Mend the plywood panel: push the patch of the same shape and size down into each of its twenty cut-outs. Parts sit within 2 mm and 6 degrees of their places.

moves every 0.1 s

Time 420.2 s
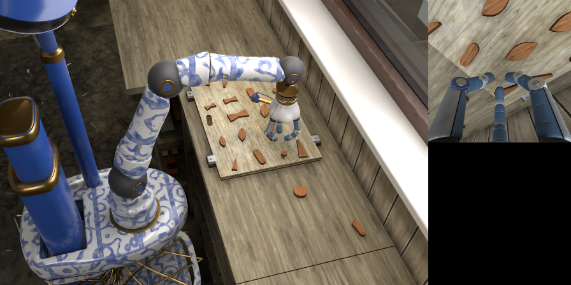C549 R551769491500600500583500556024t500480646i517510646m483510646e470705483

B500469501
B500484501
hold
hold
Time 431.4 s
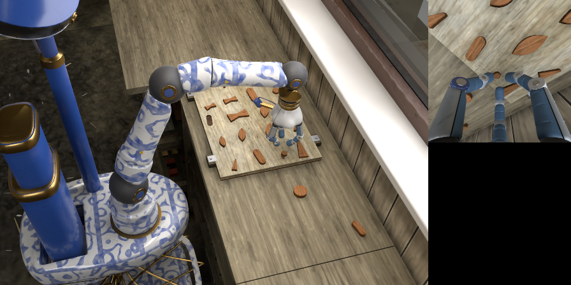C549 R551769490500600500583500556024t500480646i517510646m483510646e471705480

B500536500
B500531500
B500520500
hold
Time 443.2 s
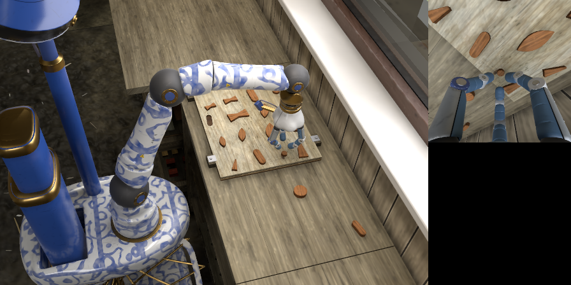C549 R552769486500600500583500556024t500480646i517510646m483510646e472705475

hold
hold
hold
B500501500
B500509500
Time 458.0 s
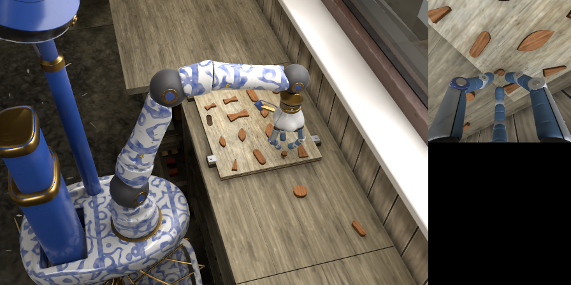C549 R552769485500600500583500556024t500480646i517510646m483510646e472705475

hold
hold
hold
hold
hold
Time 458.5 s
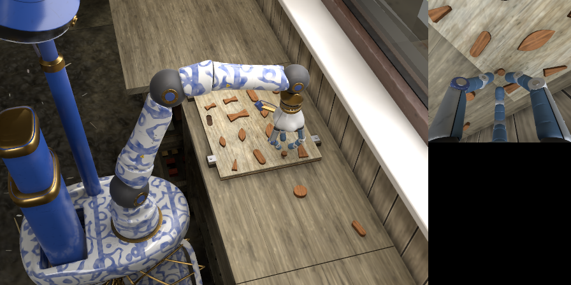C549 R552769485500600500583500556024t500480646i517510646m483510646e472705474

B500502500
B500511500
B500524500
B500534500
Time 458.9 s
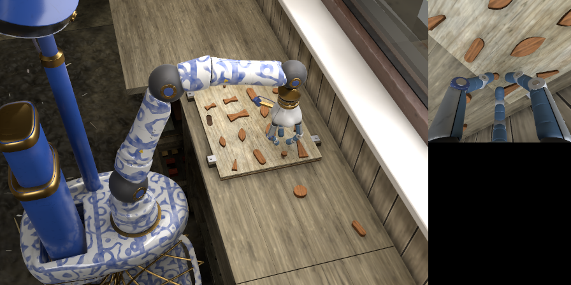C549 R550769492500600500583500556024t500480646i517510646m483510646e471705479

B500537500
B500533500
B500523500
B500510500
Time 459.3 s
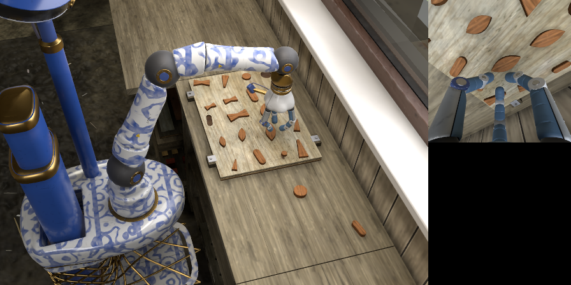C549 R547769504500600500583500556024t500480646i517510646m483510646e467705492

hold
hold
hold
hold
hold
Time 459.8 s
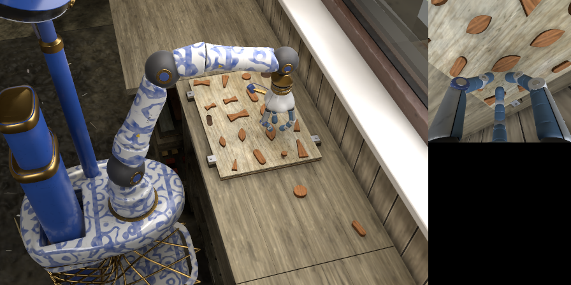C549 R547769504500600500583500556024t500480646i517510646m483510646e467705493

B500495500
B500483500
B500469500
B500461500
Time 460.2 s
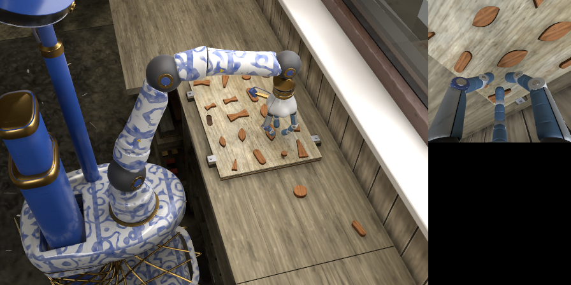C549 R549769497500600500583500556024t500480646i517510646m483510646e469705486

B500462500
B500471500
B500486500
hold
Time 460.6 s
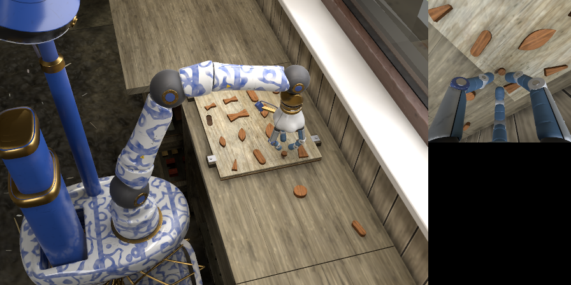C549 R552769484500600501583500556024t500480646i517510646m483510646e472705474

hold
hold
hold
hold
B500503500
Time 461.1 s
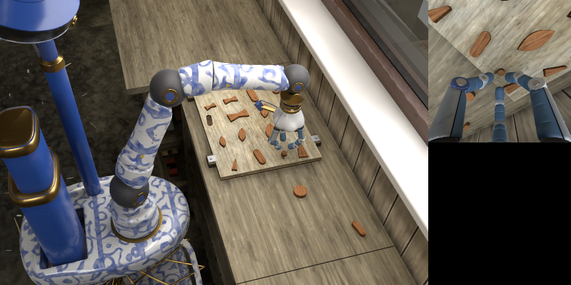C549 R552769485500600500583500556024t500480646i517510646m483510646e472705474

B500512500
B500525500
B500535500
B500537500
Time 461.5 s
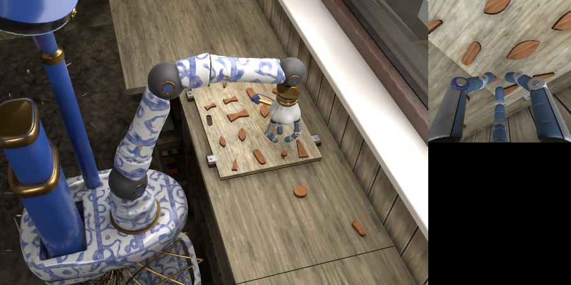C549 R550769492500600500583500556024t500480646i517510646m483510646e470705483

B500533499
B500522499
B500509500
hold
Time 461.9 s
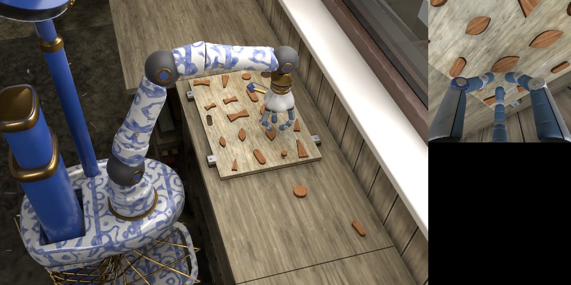C549 R547769504500600500583500556024t500480646i517510646m483510646e467705493

hold
hold
hold
B500495500
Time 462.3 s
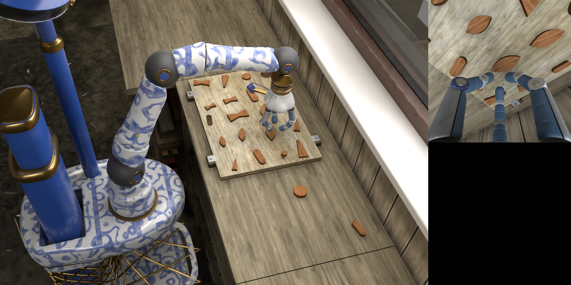C549 R547769504500600500583500556024t500480646i517510646m483510646e467705493

B500483500
B500469500
B500461500
B500462500
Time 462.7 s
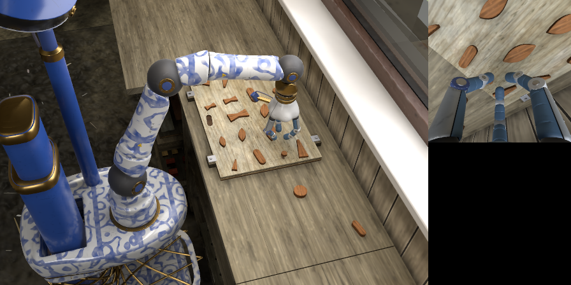C549 R550769493500600500583500556024t500480646i517510646m483510646e470705482

B500472500
B500487500
hold
hold
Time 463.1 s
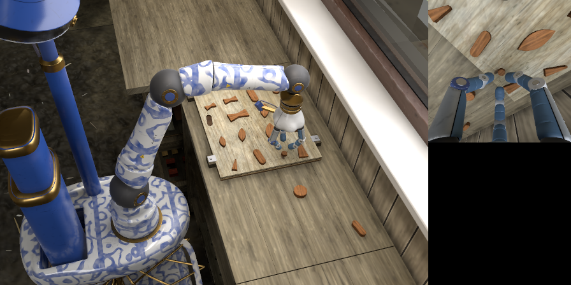C549 R552769485500600500583500556024t500480646i517510646m483510646e472705474

hold
hold
hold
B500504500
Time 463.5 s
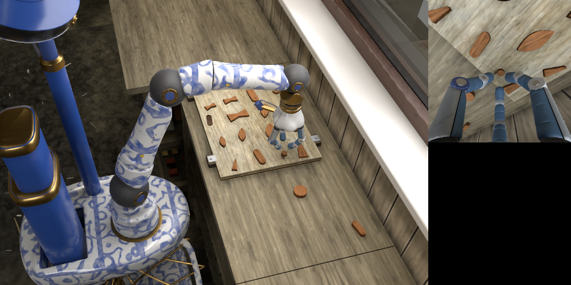C549 R552769486500600500583500556024t500480646i517510646m483510646e472705475

B500513500
B500526500
B500535500
B500536500
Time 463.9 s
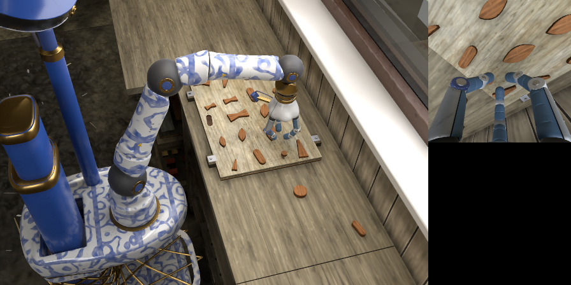C549 R549769495500600500583500556024t500480646i517510646m483510646e469705484

B500530500
B500518500
hold
hold
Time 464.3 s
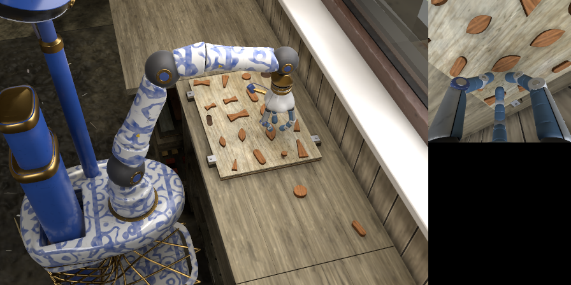C549 R547769503500600500583500556024t500480646i517510646m483510646e467705493

hold
hold
B500499500
B500492500
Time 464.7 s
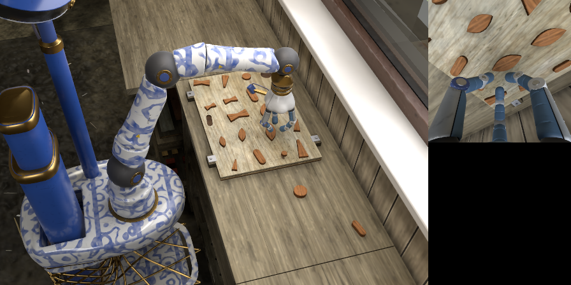C549 R547769503500600500583500556024t500480646i517510646m483510646e467705492

B500479500
B500466500
B500461501
B500465501
